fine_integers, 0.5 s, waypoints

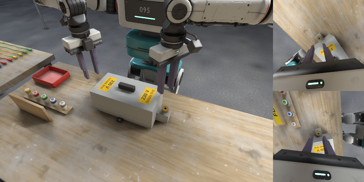R 429 -117 142, 0 0 -100, -94 33 0, 38. L 400 199 159, -1 0 -100, 88 -48 -1, 38. Base. Camera 807 294 521, -65 -34 -68, -45 89 -2
42898,-11660,14238,-18151,25590,32,3806,40012,19870,15855,-26932,-16065,92,3757,0,0,0

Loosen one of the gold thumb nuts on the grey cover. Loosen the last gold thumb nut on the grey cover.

42879,-11677,14231,-18159,25614,31,3806,41566,21341,14147,-25734,-18000,-22,3769,2,1,4
